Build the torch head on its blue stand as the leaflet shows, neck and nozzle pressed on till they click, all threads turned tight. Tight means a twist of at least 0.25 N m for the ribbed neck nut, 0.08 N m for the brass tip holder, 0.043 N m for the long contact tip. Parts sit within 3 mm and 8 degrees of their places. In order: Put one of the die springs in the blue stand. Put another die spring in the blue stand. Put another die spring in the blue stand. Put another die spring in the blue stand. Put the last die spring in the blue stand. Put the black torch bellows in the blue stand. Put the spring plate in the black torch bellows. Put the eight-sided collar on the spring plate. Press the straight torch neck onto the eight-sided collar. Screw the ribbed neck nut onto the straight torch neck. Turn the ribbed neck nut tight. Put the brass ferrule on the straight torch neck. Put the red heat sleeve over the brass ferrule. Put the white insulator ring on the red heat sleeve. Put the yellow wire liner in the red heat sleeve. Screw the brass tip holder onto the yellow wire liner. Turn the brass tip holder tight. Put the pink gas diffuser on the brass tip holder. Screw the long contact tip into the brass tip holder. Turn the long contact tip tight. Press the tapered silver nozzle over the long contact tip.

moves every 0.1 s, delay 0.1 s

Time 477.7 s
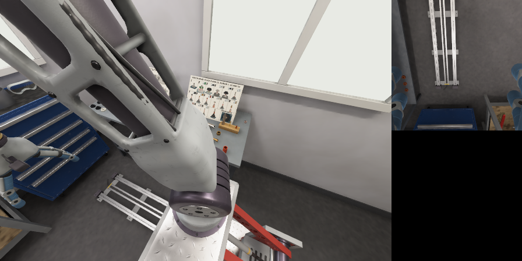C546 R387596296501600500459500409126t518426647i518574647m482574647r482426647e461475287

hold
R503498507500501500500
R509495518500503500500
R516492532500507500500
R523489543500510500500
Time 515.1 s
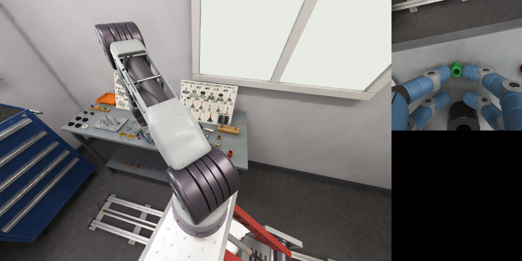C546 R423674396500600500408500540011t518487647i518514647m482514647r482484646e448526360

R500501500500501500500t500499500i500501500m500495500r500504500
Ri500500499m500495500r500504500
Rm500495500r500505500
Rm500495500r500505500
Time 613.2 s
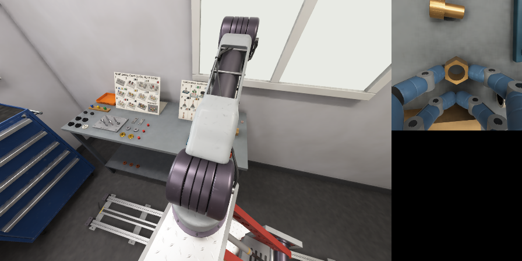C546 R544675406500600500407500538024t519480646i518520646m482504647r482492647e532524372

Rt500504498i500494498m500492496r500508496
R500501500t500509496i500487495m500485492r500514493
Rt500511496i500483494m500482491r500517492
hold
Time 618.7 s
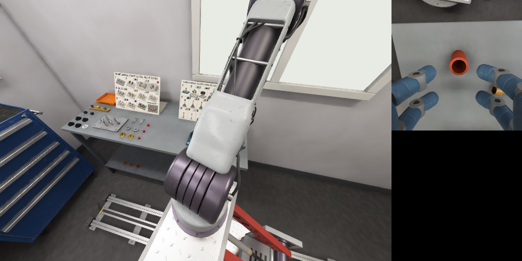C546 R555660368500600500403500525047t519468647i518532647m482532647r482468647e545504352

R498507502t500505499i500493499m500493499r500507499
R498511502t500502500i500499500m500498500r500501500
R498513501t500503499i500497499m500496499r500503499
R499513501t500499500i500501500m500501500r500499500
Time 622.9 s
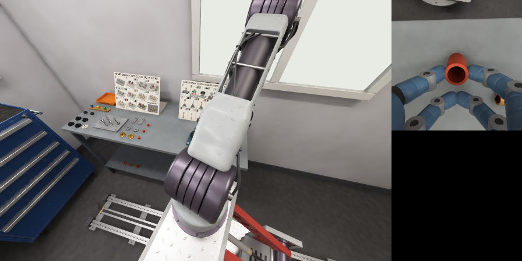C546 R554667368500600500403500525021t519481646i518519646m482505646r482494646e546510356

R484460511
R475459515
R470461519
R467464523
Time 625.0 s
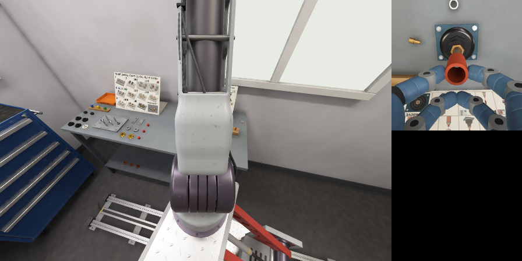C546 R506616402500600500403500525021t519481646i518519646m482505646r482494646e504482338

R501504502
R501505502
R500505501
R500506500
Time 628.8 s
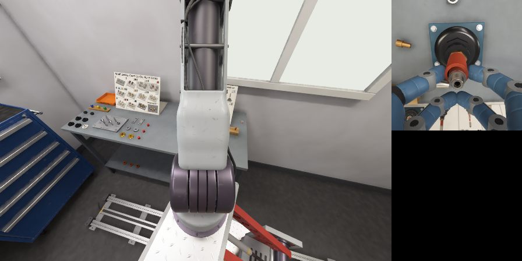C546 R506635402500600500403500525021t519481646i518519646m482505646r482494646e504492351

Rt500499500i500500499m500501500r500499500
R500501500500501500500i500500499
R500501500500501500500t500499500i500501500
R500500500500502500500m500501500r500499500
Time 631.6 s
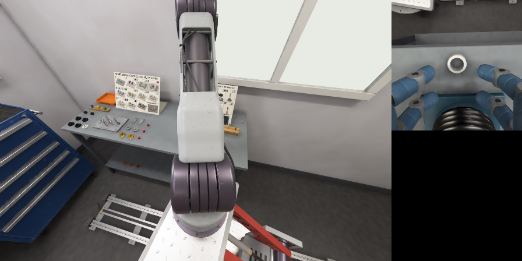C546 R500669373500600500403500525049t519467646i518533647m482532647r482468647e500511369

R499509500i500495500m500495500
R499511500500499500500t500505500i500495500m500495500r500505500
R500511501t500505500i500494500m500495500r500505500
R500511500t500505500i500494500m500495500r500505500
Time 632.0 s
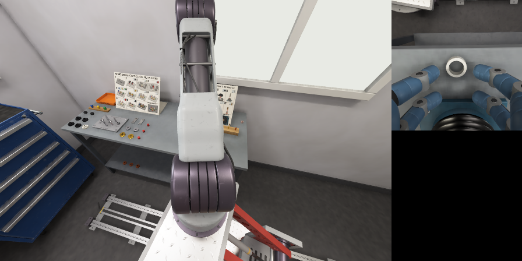C546 R500673373500600500403500523037t519473646i518527647m482527647r482473647e500514371

R500508500t500505500i500494500m500494500r500505500
R500505500t500505500i500494500m500494500r500505500
R500503500500501500500t500504500i500494500m500494500r500505500
R500502500t499500500i500499500m500494500r500505500
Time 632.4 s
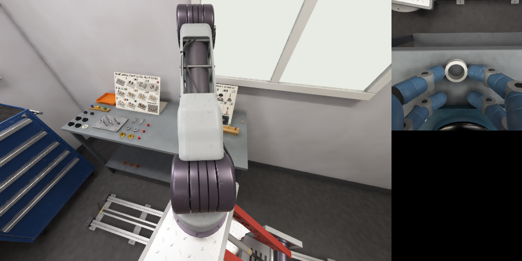C546 R500676373500600500403500524025t519479647i518520647m482520647r482479647e500518373

Rt500499500m500494500r500505500
Rm500494500r500505500
Rm500494500r500505500
R500501500500501500500m500494500r500505500
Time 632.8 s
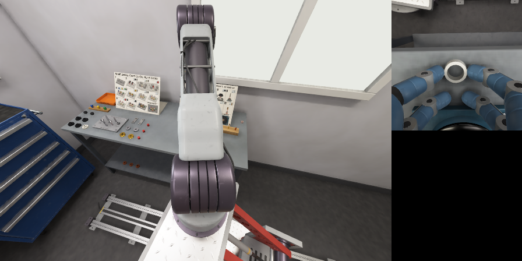C546 R500676373500600500403500524026t519478647i518520647m482513647r482485647e500518373

Rm500494500r500505500
R500501500500500500500m500494500r500505500
Rr500505500
Rr500505500
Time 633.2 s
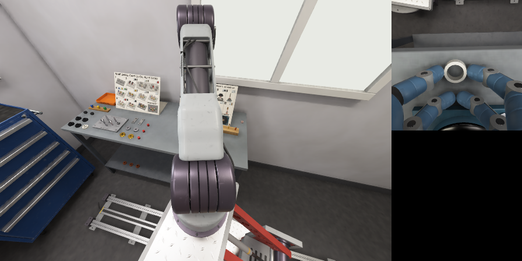C546 R500676373500600500403500525026t519478647i518520647m482506647r482491647e500518373

Rt500504499i500495499m500495498r500504498
Rt500508497i500488496m500489494r500510494
Rt500512496i500483494m500483491r500515492
Rr500515492
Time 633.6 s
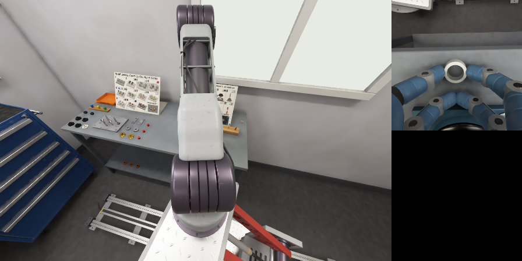C546 R500676373500600500403500525023t519480646i518518646m482504646r482493646e500518373

Ri500484494
hold
Rr500515493
hold
R500498500
R500489500
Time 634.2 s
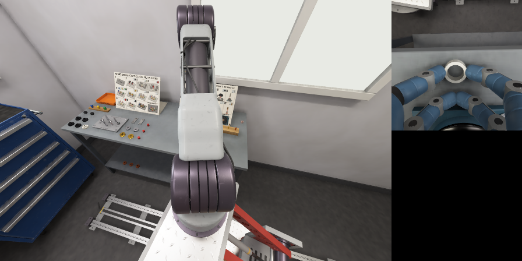C546 R500676373500600500403500525022t519480646i518518646m482504646r482493646e500518373

R500477500
R500463501
R500452502
R501445503
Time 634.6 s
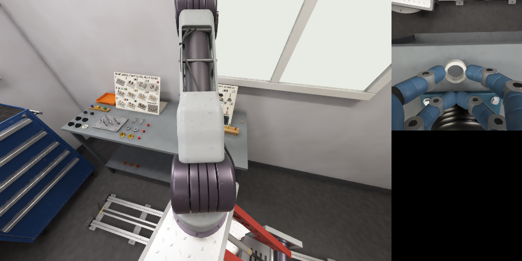C546 R500665373500600500403500525022t519480646i518518646m482504646r482493646e500509367

R501444505
R501444507
R502445510
R503446516
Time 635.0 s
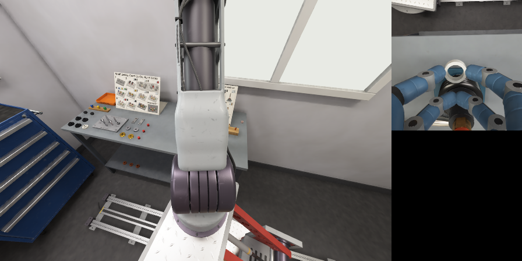C546 R500641376500600500403500524022t519480646i518518646m482504646r482493646e501490349

R504450523
R506459533
R507470542
R508485544
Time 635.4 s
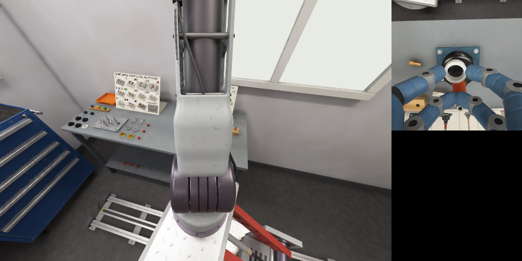C546 R503622387500600500403500525022t519480646i518518646m482504646r482493646e502480334

R507497540
R505509527
R502515514
R501512505
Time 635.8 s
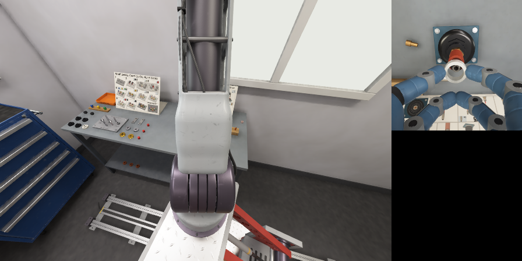C546 R505623401500600499403500525022t519480646i518518646m482504646r482493646e504485343

hold
hold
hold
R500501499
R499504499
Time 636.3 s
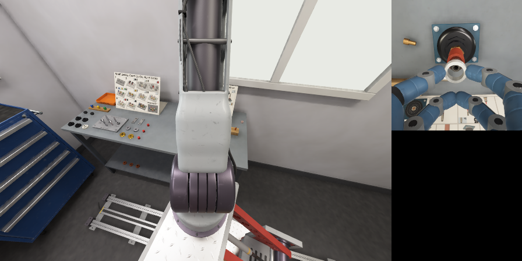C546 R505624402500600500403500525022t519480646i518518646m482504646r482493646e504486344

R499506500
R500506500
R500505500
R500506500
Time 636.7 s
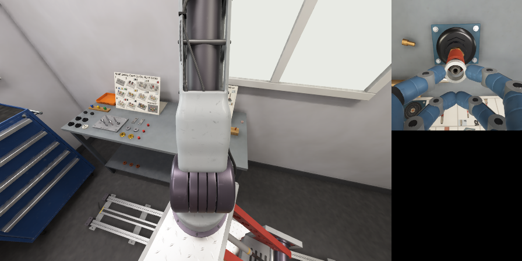C546 R505626402500600500403500525022t519480646i518518646m482504646r482493646e504487345

R500506500
R500505500
R500504500
R500504500
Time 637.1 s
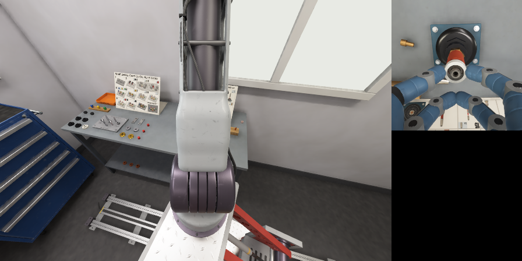C546 R505628402500600500403500525022t519480646i518518646m482504646r482493646e504488346

R500504500
R500504500
R500504500
R500502500
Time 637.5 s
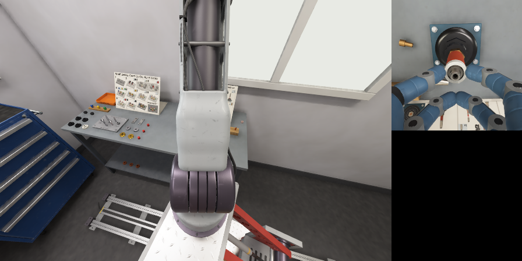C546 R505630402500600500403500525022t519480646i518518646m482504646r482493646e504489348

hold
hold
R500500500500501500500t500506498i500492497m500492496r500508496
Rt500501500i500499500m500499500r500501500
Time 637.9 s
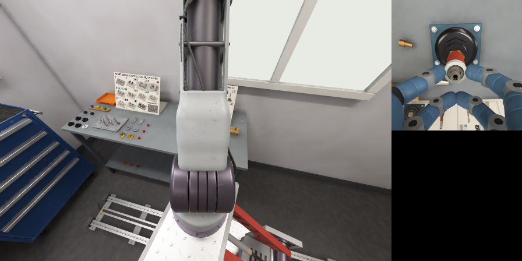C546 R505630402500600500403500525022t519480646i518518646m482504646r482493646e504489348

R500500500500501500500t500499500i500501500m500501500r500499500
R500500500500501500500
R500500500500501500500t500499500i500501500m500501500r500499500
R500500500500501500500t500499500
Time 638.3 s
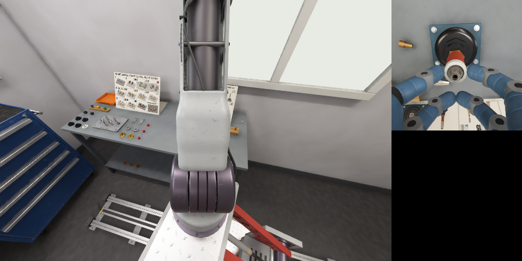C546 R505630402500600500404500526026t519478646i518520647m482506646r482491646e504489348

R500499500500501500500t500495500i500504500m500505500r500495500
R500496500500501500500t500492500i500508500m500512500r500488500
R502487501500499500500i500507500m500515500r500485500
R506480503500497500500t500497500i500503500m500515500r500488500
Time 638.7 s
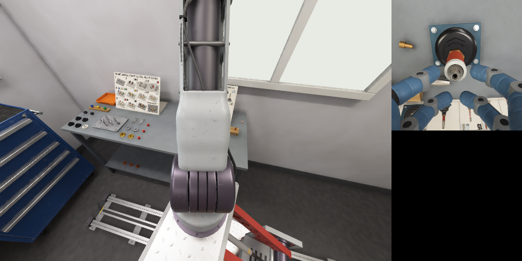C546 R505628402500600500404500527039t519471647i518526647m482516646r482481646e504488346

R521482508t500501500
R537492514i500499500
R546505517t500502500
R547515518t500503500
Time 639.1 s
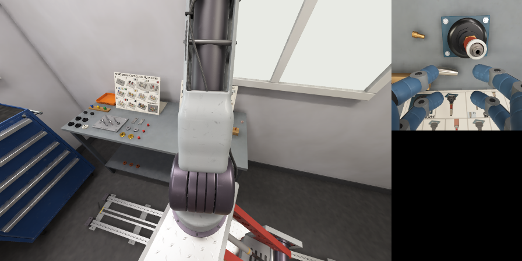C546 R516623406500600500403500525039t519472647i518527647m482525646r482475646e508487345

R547521518
R547523518
R546523519
R546523518
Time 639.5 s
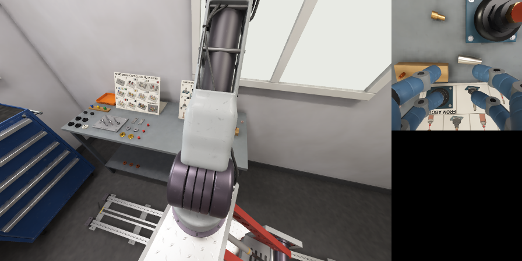C546 R536632413499600499403500525036t519474646i518526647m482526646r482475646e519495353

R546523518
R544524517
R538526515
R531527512
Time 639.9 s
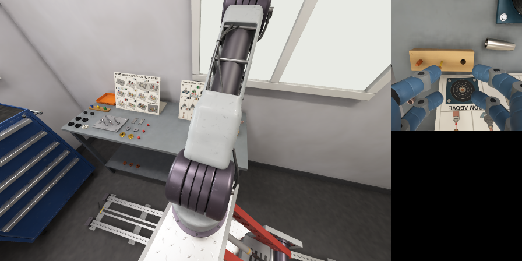C546 R554642420499600499403500525036t519474646i518526647m482526646r482474646e531507361

R521526508
R511522505
R504513502
hold
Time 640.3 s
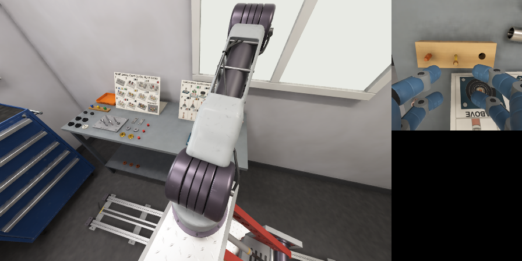C546 R562652423500600500403500525036t519474646i518526647m482526646r482474646e538517366

R500500500
hold
Rt500501500i500498500m500498500r500501500
R500503500t500505500i500495500m500495500r500504500
R500506500500499500500i500495500
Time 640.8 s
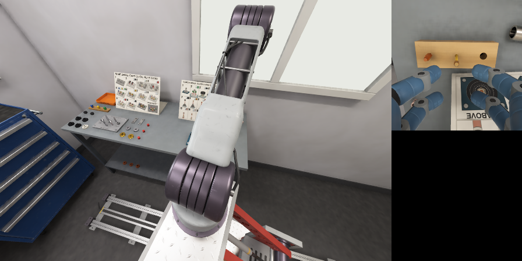C546 R562653424500600500403500525034t519475646i518525647m482525646r482475646e538518366

R499510500t500505500i500495500m500495500r500504500
R499511500500499500500t500505500i500495500m500495500r500504500
R500512500t500505500i500495500m500495500r500504500
R500511500t500505500i500495500m500495500r500504500
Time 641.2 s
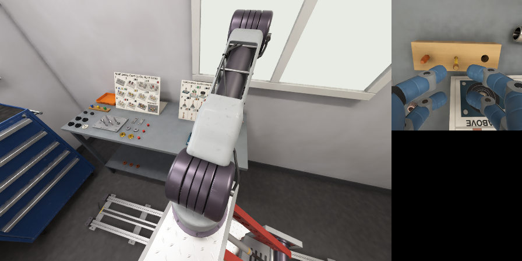C546 R562657424500600500403500524021t519482646i518519647m482519647r482480646e538520368

R500508500t500505500i500495500m500495500r500504500
R500505500t500505500i500495500m500495500r500504500
R500503500t500505500i500495500m500495500r500504500
R500502500t500505500i500495500m500495500r500504500
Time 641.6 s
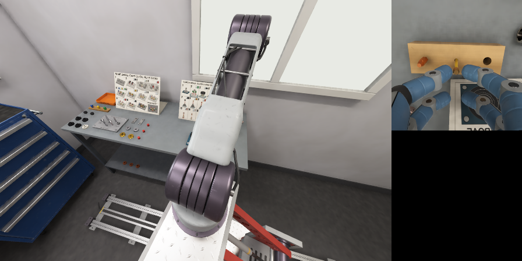C546 R562660424500600500403500524009t519489646i518513647m482513647r482485646e539523369

R500501500500501500500t500505500i500495500m500495500r500504500
R500501500t500499500i500499500m500495500r500504500
Ri500500499m500495500r500504500
Rr500504500
